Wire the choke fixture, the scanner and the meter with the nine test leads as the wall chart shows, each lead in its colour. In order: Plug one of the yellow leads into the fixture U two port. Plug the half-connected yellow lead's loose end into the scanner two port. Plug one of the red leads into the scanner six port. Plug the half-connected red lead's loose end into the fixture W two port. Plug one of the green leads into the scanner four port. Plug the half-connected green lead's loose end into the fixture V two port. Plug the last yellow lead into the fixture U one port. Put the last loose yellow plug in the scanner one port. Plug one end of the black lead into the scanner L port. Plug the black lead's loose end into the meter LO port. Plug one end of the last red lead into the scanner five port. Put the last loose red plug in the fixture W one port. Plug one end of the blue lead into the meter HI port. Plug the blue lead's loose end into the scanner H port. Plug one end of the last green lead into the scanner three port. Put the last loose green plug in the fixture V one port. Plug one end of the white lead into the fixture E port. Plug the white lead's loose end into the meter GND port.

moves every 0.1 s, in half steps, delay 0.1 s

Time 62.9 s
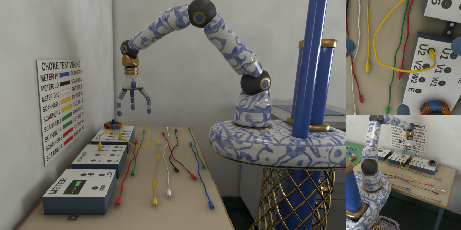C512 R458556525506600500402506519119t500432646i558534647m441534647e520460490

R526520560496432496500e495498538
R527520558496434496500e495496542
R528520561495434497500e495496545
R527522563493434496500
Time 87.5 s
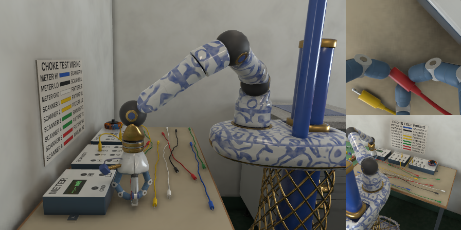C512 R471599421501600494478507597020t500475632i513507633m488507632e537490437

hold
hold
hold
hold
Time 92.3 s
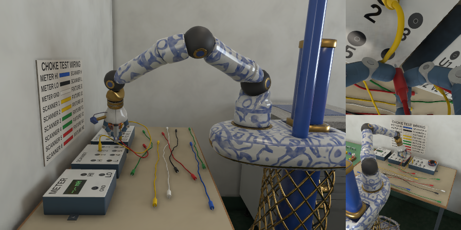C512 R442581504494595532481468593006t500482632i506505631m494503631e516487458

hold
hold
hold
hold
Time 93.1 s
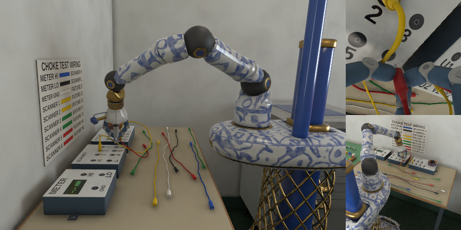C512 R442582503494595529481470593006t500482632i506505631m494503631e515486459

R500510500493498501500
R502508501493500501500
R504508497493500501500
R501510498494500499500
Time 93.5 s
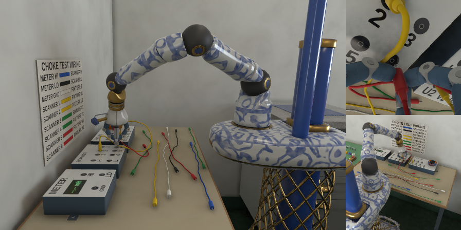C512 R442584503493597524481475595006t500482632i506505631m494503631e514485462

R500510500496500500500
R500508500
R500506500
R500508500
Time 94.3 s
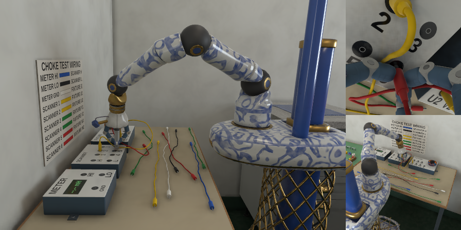C512 R442587503493597521481478596006t500482632i506505631m494504631e513486463

R500512500
R500512500
R500500500
hold
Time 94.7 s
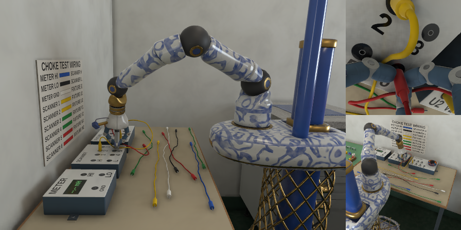C512 R442588503493597521481478596005t500483631i506505631m494504631e513486463

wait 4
Ri489492492
Rt500505498i496496496m504497496
Rt500500499i506502500m494503500
Rt500497501i511505501m488506501
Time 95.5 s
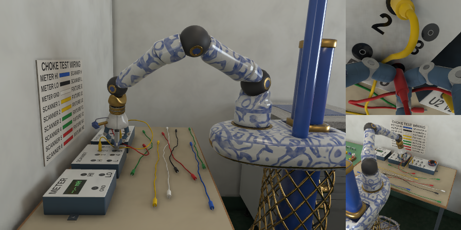C512 R442588503493597521481478596006t500482632i506505631m494504631e513486463

R499500502i513505501m487507502
Rt500497502i510504501m491505502
R500500500i504502501m496502501
Rt500498501
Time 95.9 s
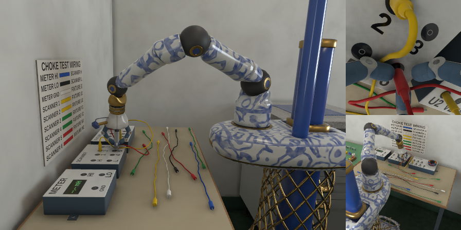C512 R442588503493597521481478596025t500480632i518510632m482510633e513486463

Rt500498501i499500500
R500500500m501500500
R500500500498500499500
R500498496493500496500
R499494493485500495500t500499501
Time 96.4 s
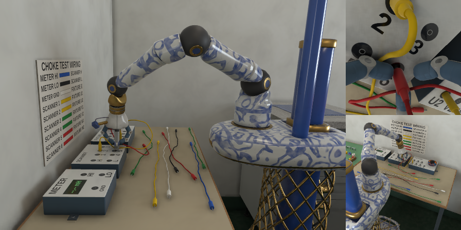C512 R442588502493598520480479596026t500479633i518511633m482510633e513485464

R500484496481500493500
R501476498481500493500
R501478498481500493500
R500480500483500494500t500504500i497498500m503498500
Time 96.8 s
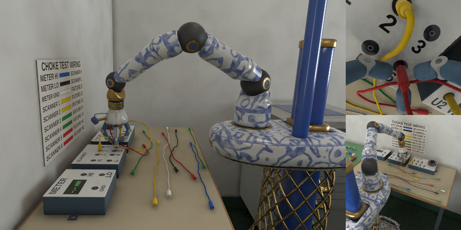C512 R442584501498600507480493598026t500478633i518511633m483510633e510482472

R499488502490500497500t500506499i496497500m504497500
Rm504497500
Rt500505499i496497500m504497500
Rt500504500i496498500m504498500
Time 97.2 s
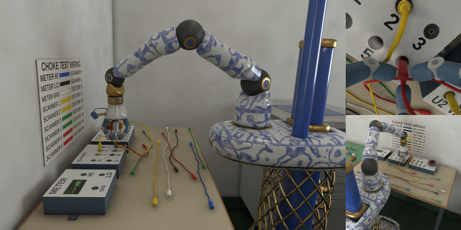C512 R442582501500600501479499598016t500484633i515508633m486508633e510480474

Rt500504500i496498500m504498500
Rt500504500i495498500m505498500
Rt500504500i495498500m505497500
R500502500t500500499i499500499m501499499
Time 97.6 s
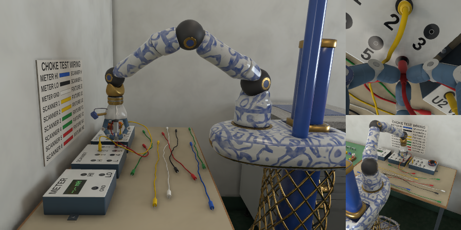C512 R442582501500600501479499598008t500488633i511506633m490506633e510480474

Rt500503498i495497496m505497496
Rt500503497
R500508500
R500512500
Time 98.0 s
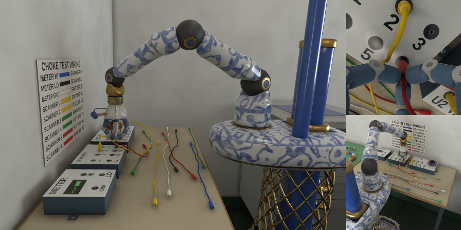C512 R442582501500600501479499598007t500488632i510506632m491505632e510481474

R502514501
R502518501t500503499
R500520500
R500524500
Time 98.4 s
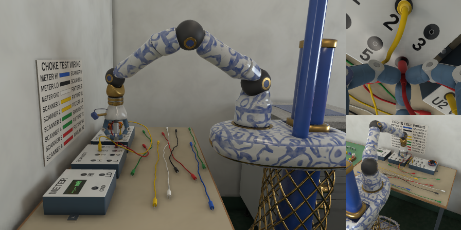C512 R442583501500600501479499598007t500488632i510506632m491505632e509481474

R500520500
R500522500
R500522500
hold
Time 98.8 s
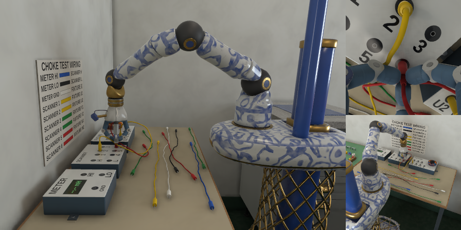C512 R442584501499600501479499598007t500488631i510506631m490505631e509481474

hold
R500520500t500502500i497498499m503498499
R500518500t500501500i499499500m501500500
R500514500t500499500i501500500m499500500
R500512500t500498500i501501500m499501500
R502510501t500497501i502501501m498501501
R502504501t500497501i503502501m497502501
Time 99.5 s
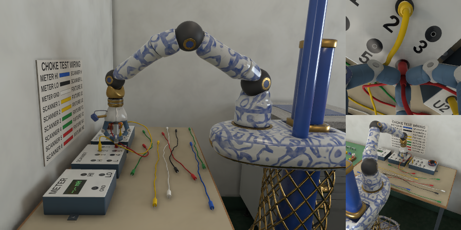C512 R442585501500600501479499598010t500486631i511506630m489506630e509482474

R500490500t500492501i507504501m492505501
R500476500t500488501i511507501m488507501
R500454500t500490501m490506501
R502430501i506504501
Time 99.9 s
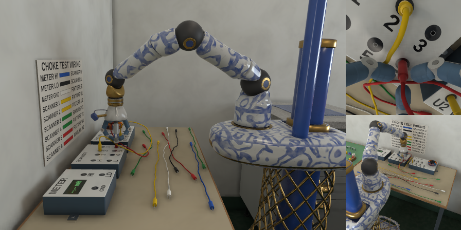C512 R442581501500600501479499598029t500477632i519511632m481511632e511479474

R504408500
R506394501498496499500e532454503
R513402505499476497500
R520420510499452497500
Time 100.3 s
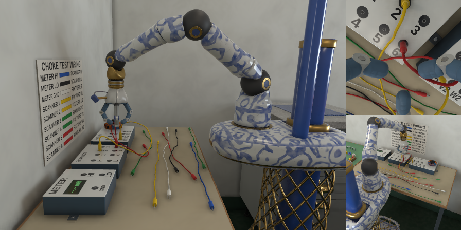C512 R443560501499600500475500597037t500473632i523514632m477513632e518468476

R529448528499436497500
R534474544499430497500
R533492550501426498500
R531500549501424498500
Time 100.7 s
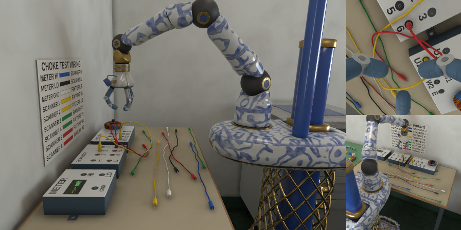C512 R450550508500600500433500574037t500473632i523514632m477513632e523459483

R529506548499424497500
R528508547499424497500e508484533
R526510547501422498500
R526512542500422500500
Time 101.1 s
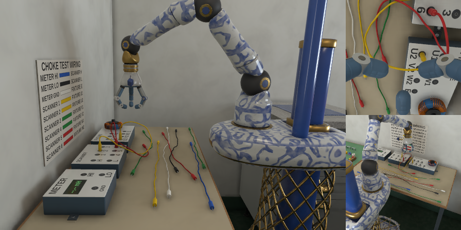C512 R456552519500600500403500524037t500473632i523514632m477513632e526455491

R524516541498422499500
R522518540499422497500
R520522539501422498500
R521526538500422500500
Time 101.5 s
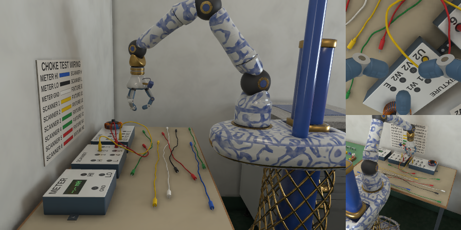C512 R461556528501600499407500464037t500473632i523514632m477513632e527453500

R520532535500424500500
R518536531500424500500e493506528
R516542526498422499500
R512548522498424499500
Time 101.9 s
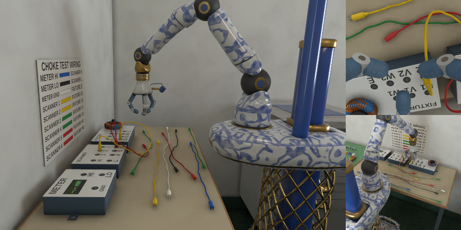C512 R465563535501600499442500418037t500473632i523514632m477513632e525454507

R511554519500426500500
R509558513500426500500
R505560507499430502500
R503564504499436502500
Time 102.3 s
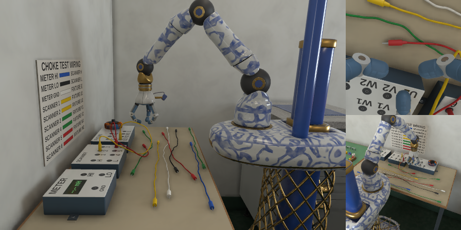C512 R468576539501600499496499400037t500473632i523514632m477513632e521458515

R501562503500450500500
R500556500500468500500
R500542500499484502500
R500526500
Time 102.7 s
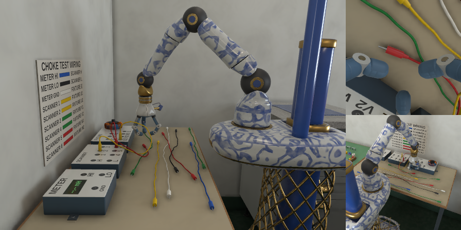C512 R468589539501600499528498404037t500473632i523514632m477513632e516464520

R500514500
R500504500
hold
hold
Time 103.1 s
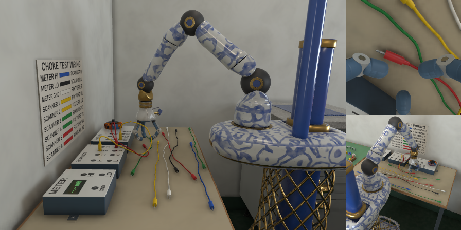C512 R468592539501600498529498404037t500473632i523514632m477513632e515465520

R500502500
R499504502
R498508504500498500500e492506494
R498508504500496500500e491508496
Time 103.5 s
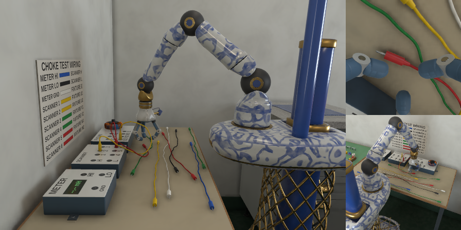C512 R467593540500600498530498405037t500473632i523514632m477513632e514466520

R496508503e495508502
R498508504500498500500
R498508504500496500500
R498508504
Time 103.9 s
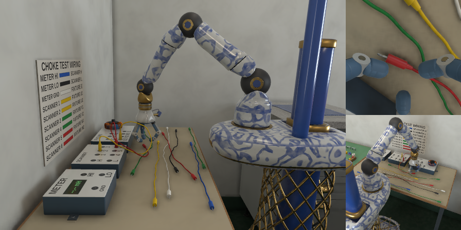C512 R467595540501600498532498405037t500473632i523514632m477513632e513467521

R498510504500498500500
R498510504500498500500
R498508504500496500500
R498508504
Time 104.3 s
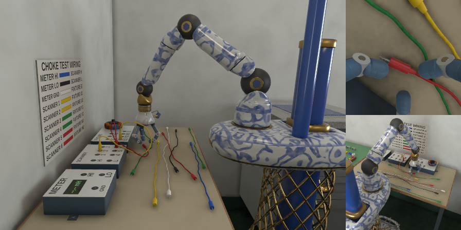C512 R466597541501600498534498406037t500473632i523514632m477513632e512469522

R497508501500498500500
R497510501
R500510500
R500510500
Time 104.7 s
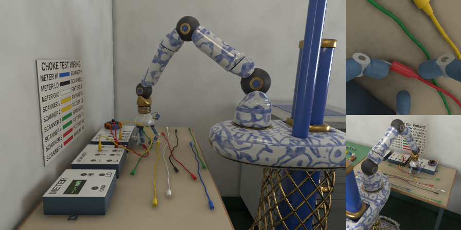C512 R466599541501600498535498406037t500473632i523514632m477513632e511471522

R500510500
R500510500
R500510500
R502510501
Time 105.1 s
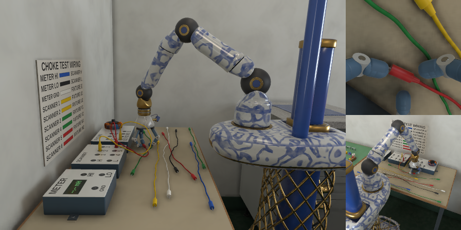C512 R466601541501600498535498406037t500473632i523514632m477513632e510472523

R502512501
R500500500t500499501
hold
R501500498t500499502
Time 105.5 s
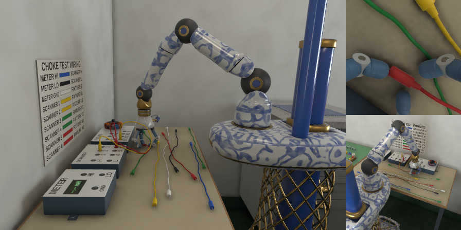C512 R466601542501600499535498406038t500473632i523514632m477513632e510472523

hold
hold
hold
R503502499500500500500i500499500
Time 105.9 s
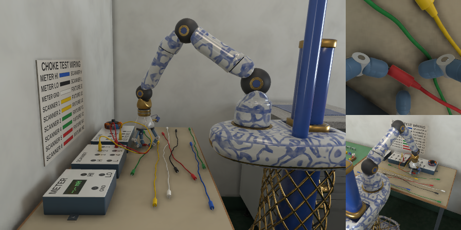C512 R466601542501600499535498406038t500473633i523514632m477513632e510472523

R504504497504500502500t500505500i496497500m504498500
R504506496507498504500
R503508495505498503500i496498500m504498500
R502508496504500500500t500499500i496498500m504498500
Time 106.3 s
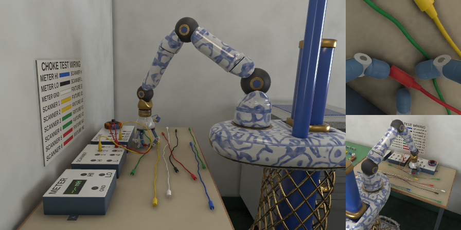C512 R466602542498600503536503407030t500476631i519511632m480512632e510472521

R502508496504498500500i496498500m504498500
R502508496505498503500i496498500m504498500
Ri496498500m504497500
R501506498503500499500i496497500m504497500
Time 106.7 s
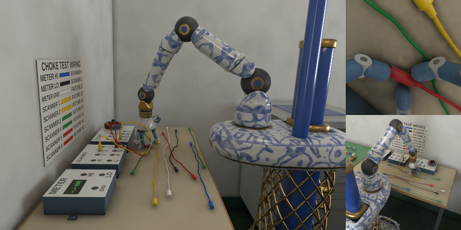C512 R467602541497600506536507407024t500475630i515509632m484509632e510471518

R500506500i496497500m504497500
Ri501500500m504498500
Ri501501500m504498500
R500504500t500500503i498499499m501500500
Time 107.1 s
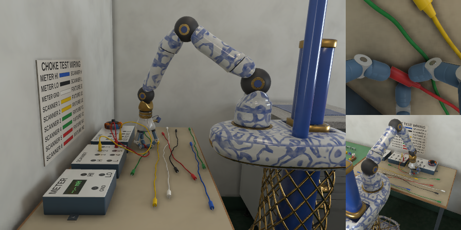C512 R467602541497600507536508407020t500476630i514508633m488507633e509472517

R500496500m500500499
R500486500
R500480500t500501501i497499499m501499499
R502476501t500501500
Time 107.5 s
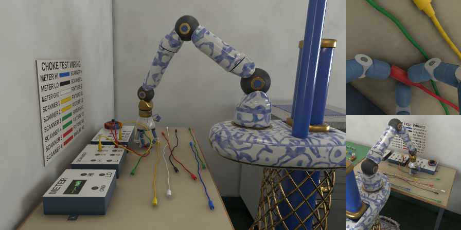C512 R467600541498600507536507407019t500476632i513507633m488507633e511470517

hold
hold
hold
R500498500m502500499
R500500500
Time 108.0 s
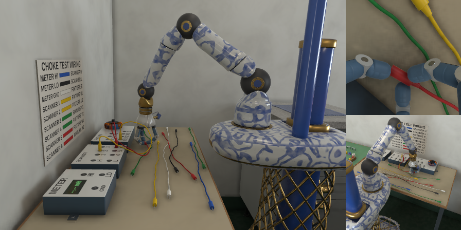C512 R467598541498600507536507407019t500476632i512507633m487507633e512468517

R500508500
R498514499
R498518499
R500518500i499499499
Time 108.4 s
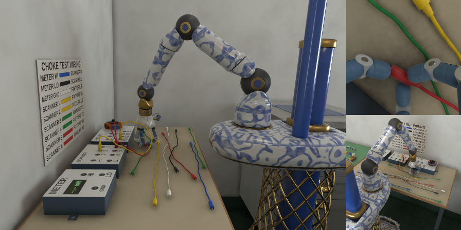C512 R466601541498600507536507407019t500476632i512507633m487507633e510470517

Ri499500500m501500500
R502504501t500499501i501500500m499500500
Rt500498501i501501500m498501500
Rt500496501i502501500
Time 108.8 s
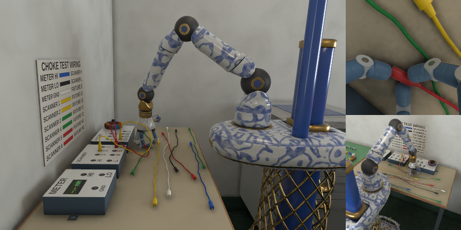C512 R467602541498600507536508407019t500477631i513507633m487507633e510471517

Rt500495501i503502500m497502500
Rt500492502i507504500m494504500
Rt500491503i509506500m491506500
hold
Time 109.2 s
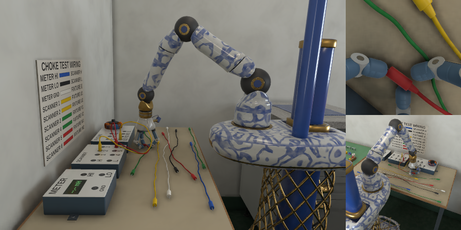C512 R467602541498600507536507407033t500469633i519510633m482511633e510471517

Rm495503500
hold
Rt500501499
Rt500502498
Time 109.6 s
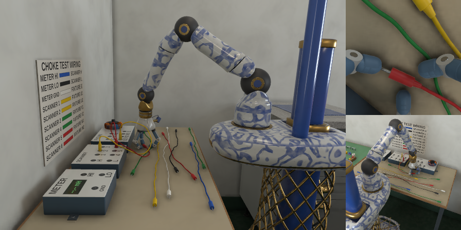C512 R467602541498600507536507407043t500465634i523513633m477514633e510471518

Rt500503499
R500498500t500503499
R501488498497500501500
R502478496496500500500
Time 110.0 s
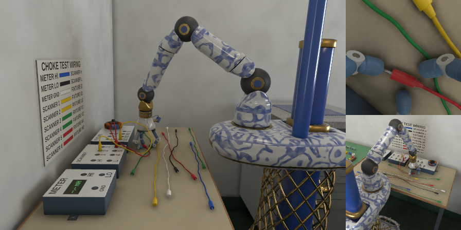C512 R467601541497600506536507407041t500468633i523514633m477514633e510471518

R503466495493502496500t500501500
R502460492489502495500t500502500
R501464494491502496500t500504500
R502474496493502496500
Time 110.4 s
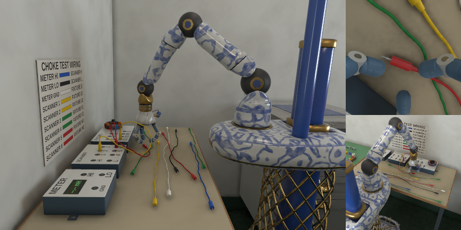C512 R467593540500600500535500406039t500471633i523514633m477514633e514466520

R502486496
hold
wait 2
R499504502500498500500
R499508502500496500500
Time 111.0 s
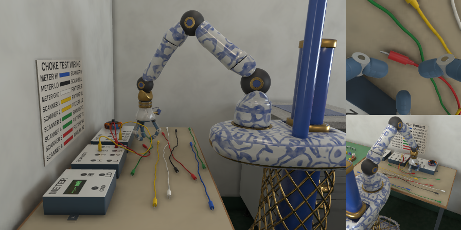C512 R467592539501600498535498406038t500473632i523514633m477514633e515466521

R499510502500496500500
R499510502500496500500
R497508501500494500500
R497508501
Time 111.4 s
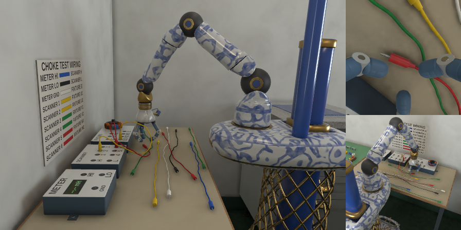C512 R467594540501600498538498408038t500473632i523514633m477514633e514467522

R500508500500496500500
R502508501500494500500
R501510503500494500500
R499510502500496500500
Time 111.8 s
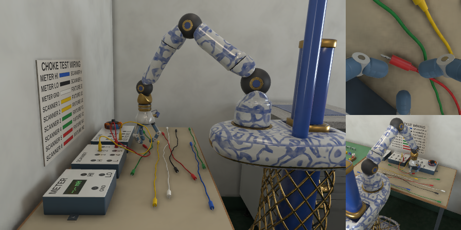C512 R467596540501600499542498409038t500473632i523514633m477514633e513468523

R499508502500496500500
R499508502500496500500
R499510502
R500510500
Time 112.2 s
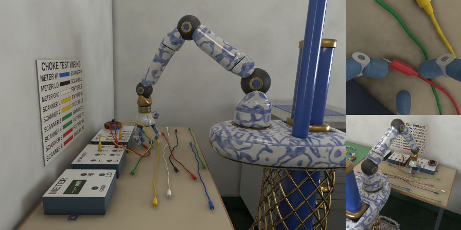C512 R467598540501600498544498410038t500473632i523514633m477514633e512470523

R500510500
R500510500
R500510500
R500510500
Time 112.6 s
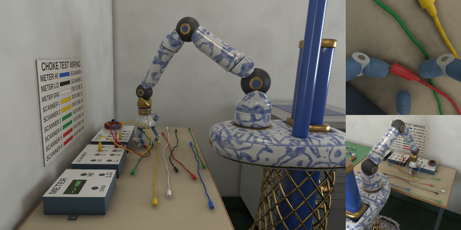C512 R467600540501600499544498410038t500473632i523514633m477514633e511471524

R500510500e494506495
R501510498
R501514498
R501498498
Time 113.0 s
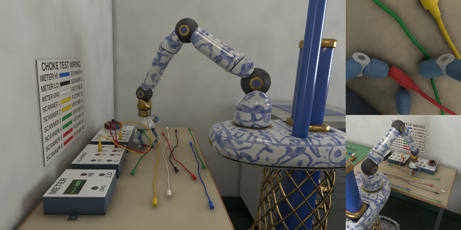C512 R467602541501600499544499410038t500473631i523514633m477514633e510473523

Rt500499503
Rt500499503
hold
hold
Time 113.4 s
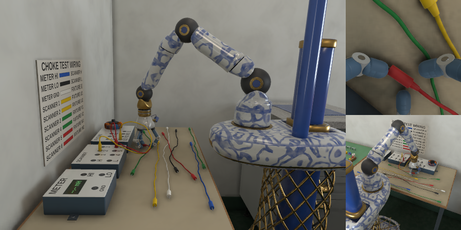C512 R467601540501600499544498410038t500473633i523514633m477514633e510472523

hold
hold
R500506500503500504500t500503501i497498500m503498500
R500508500506500505500t500505500i496497500m505497500
R501508498i496497500
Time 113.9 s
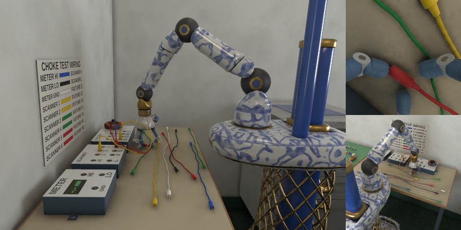C512 R466602541499600501544501410035t500475632i522513633m478513633e510471522

R502508496503502499500i495497500m505497500
R502508496504502500500t500498501i495497500m505497500
R502508496506502501500t500497501i495497500m505497500
R502508496505502503500i495497500m505497500
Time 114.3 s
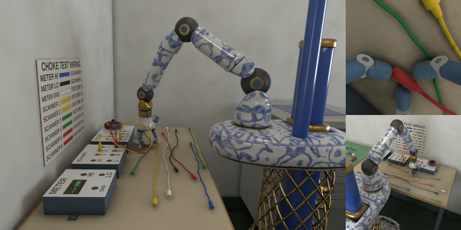C512 R466602541498600505543505410025t500476631i517509633m484509633e510471519

Ri495497500m505497500
Ri495497500m505497500
Ri500500499m505497499
Rt500500502i498499499m501499499
